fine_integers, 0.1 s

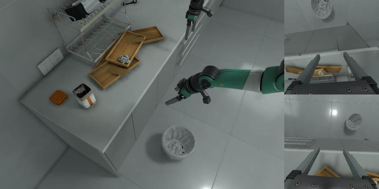R 357 -246 952, 0 0 -100, 0 100 0, 80. L 238 198 954, 48 0 -88, 0 100 0, 80. Base. Camera 85 656 1672, 32 -45 -83, -84 -54 -3
35708,-24559,95211,-1,-31415,18,8000,23765,19833,95352,-3,26421,-17,8000,0,0,0

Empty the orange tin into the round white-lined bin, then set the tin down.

35729,-24434,95197,0,-31416,1,8000,23783,19958,95371,1,26416,1,8000,68,-3863,-60
